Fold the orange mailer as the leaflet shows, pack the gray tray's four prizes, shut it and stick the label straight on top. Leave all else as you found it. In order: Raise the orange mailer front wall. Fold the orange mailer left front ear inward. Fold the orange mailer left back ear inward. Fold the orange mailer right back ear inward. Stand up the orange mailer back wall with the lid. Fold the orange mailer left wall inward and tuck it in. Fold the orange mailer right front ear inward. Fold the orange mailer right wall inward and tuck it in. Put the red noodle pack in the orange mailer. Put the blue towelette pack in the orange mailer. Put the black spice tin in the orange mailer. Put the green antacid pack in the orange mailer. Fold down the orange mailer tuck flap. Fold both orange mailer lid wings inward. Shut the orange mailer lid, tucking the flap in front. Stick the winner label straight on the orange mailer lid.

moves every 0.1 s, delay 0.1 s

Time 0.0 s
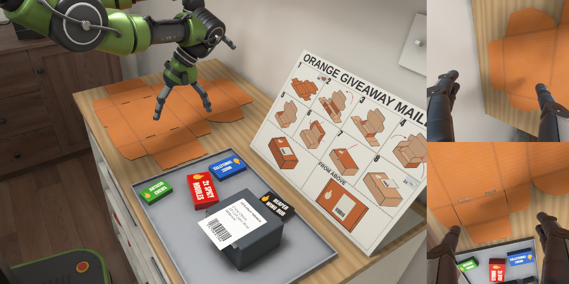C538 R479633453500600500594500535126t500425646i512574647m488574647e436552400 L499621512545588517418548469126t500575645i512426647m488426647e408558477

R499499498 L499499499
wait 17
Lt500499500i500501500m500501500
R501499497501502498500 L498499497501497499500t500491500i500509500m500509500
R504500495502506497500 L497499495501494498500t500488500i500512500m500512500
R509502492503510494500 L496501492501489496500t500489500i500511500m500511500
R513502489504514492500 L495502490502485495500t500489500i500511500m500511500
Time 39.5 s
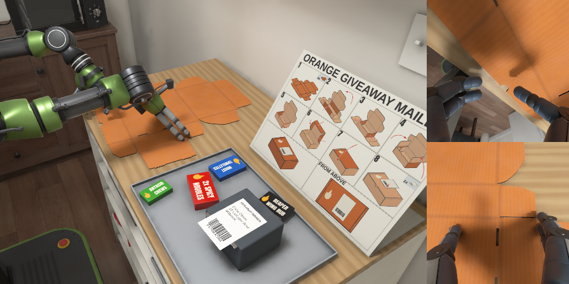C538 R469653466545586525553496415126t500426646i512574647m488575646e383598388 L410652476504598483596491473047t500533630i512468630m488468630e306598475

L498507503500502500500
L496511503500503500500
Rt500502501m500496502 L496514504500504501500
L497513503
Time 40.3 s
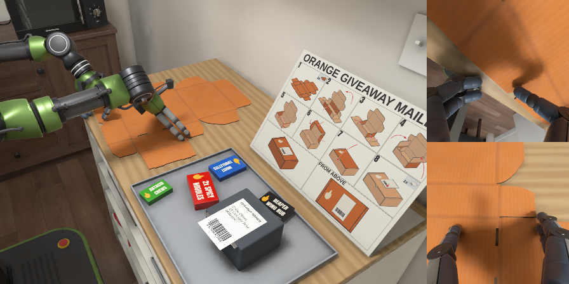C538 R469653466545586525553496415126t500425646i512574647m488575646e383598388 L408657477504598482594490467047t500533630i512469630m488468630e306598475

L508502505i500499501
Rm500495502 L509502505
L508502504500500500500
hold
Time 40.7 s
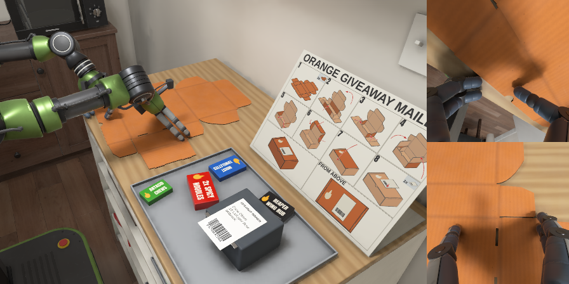C538 R469653466545586524553496415126t500425646i512574647m488575647e383598388 L410657478503598483594491467047t500533630i512468630m488468630e308598475

Rt500502500 Li500499502
hold
hold
Rm500494502 L504503503
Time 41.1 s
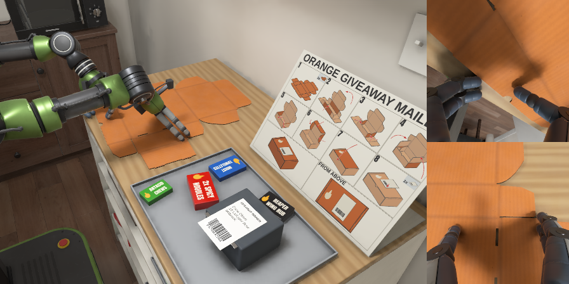C538 R469653466546586524553496415126t500425645i512574647m488575646e383598388 L410657479503598483594491468048t500533630i512468630m488468630e308598475

hold
L505503503i500500502
L505503504
hold
Rt500502502
hold
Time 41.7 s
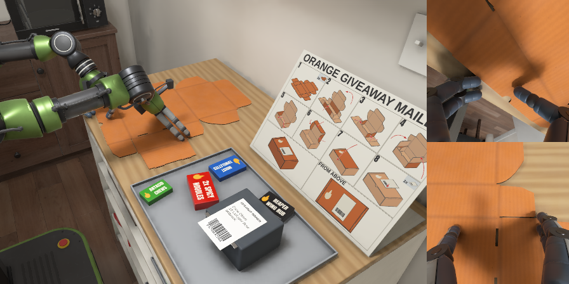C538 R469653466546586524553496415126t500425645i512574647m488575646e383598388 L410657479503598483594492468048t500533630i512467631m488468630e309599475

Rm500494502 L504503503i500502502
Rm500494502
hold
Rt500503501
Li500503501
L504503503500501498500
Rm500493503 L504503503501501497500
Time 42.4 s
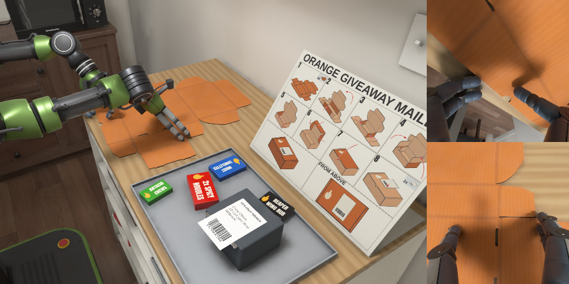C538 R469653466546586524553496415126t500424646i512574647m488574646e383598388 L410657479503599483594492468048t500533630i512466631m488468630e309599475

L504502503502501495500
L504501503503501493500i500504501
L504500503503501491500
L504499503504501490500
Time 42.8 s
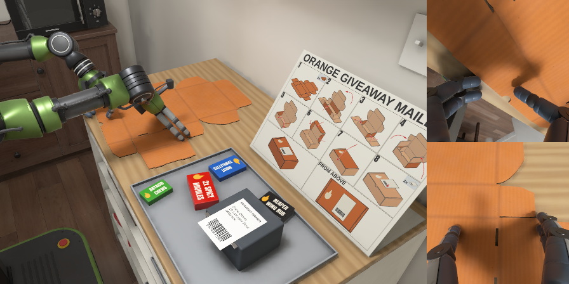C538 R469653466546586524553496415126t500425646i512574647m488575646e383598388 L411657479507599486594488468048t500533630i512466631m488468630e307598475

Rt500503501 L504499503504501490500i500505500
L504499503504501490500
Rm500492503 L504499502504501490500i500506499
L504498502504500491500i500507498
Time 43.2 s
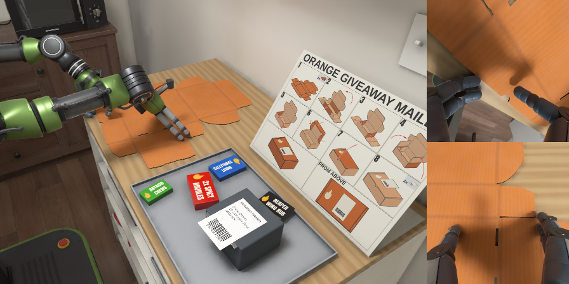C538 R469653466546586524552496415126t500425645i512574647m488575646e383599388 L411656479518598490592479467049t500533630i512466632m488468630e301597474

L504497502504500491500
L504497502504500492500i500508497
L505496502504501492500
L505496502504501492500
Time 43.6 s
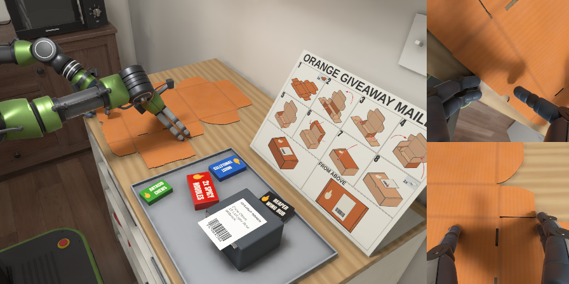C538 R469653466546586524552496415126t500425645i512574647m488575646e383599388 L411655479528596495590472466049t500533630i512466632m488468630e296596473

Rm500491504 L505496502504501493500i500508497
R499522499 L505496502504501493500i500509497
L506495502503501494500i500509497
L506494502503501494500i500509497
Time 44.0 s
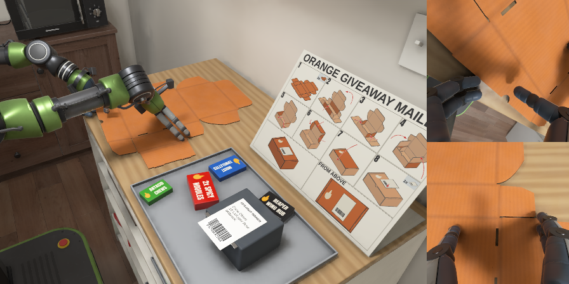C538 R469653466546586524552496414126t500425645i512574647m488575647e383598388 L411654480536593499587466464049t500533630i512466631m488468630e292595473

L507494502502500495500i500510497
L507494502502500496500
L508493502501501497500
Rm500490503 L508492503501501498500i500511496
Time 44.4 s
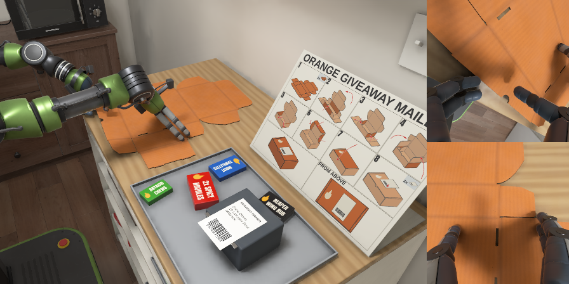C538 R469653466546585524552496414126t500425645i512574647m488575647e383598388 L411652480542591502585462464048t500533630i512466631m488468630e290594473

L509492503
L510491504
L512490504500501501500i500512496
Rt500503502 L513489504499501503500
